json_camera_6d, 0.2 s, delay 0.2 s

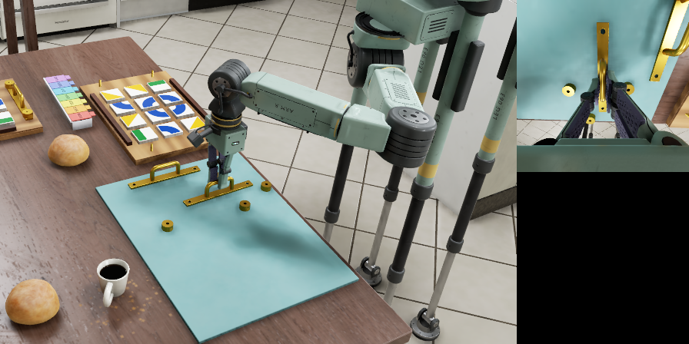R -83 15 1560, -11 80 58, -55 -54 64, 9. Base. Camera 986, 11 -80 -59
{"arm": {"position": [-0.083, 0.015, 1.560], "rotation": [-0.825, 0.255, -0.504, -0.554, -0.537, 0.636], "gripper": 0.009}, "base": [0.000, 0.000, 0.000]}

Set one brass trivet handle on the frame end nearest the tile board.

{"arm": {"position": [-0.093, -0.035, 1.556], "rotation": [-0.828, 0.252, -0.501, -0.550, -0.539, 0.638], "gripper": 0.000}, "base": [0.000, 0.000, 0.000]}
